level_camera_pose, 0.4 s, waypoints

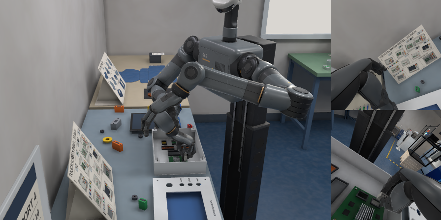R 101 855 1398, 3 100 2, 100 -3 -4, 7, tips 17 34 123, 24 57 125, 6 58 124, -14 42 56. L -11 544 1071, 1 100 1, 97 -1 25, 96, tips 17 13 122, 29 -106 123, 6 -107 125, -18 -107 121. Base. Camera 928, 0 41 91, 100 -1 0
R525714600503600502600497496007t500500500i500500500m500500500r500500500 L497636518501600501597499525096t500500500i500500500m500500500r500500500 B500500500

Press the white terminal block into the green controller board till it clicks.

R525718600503600503600497503000t502515495i499491497m500493497r500499500
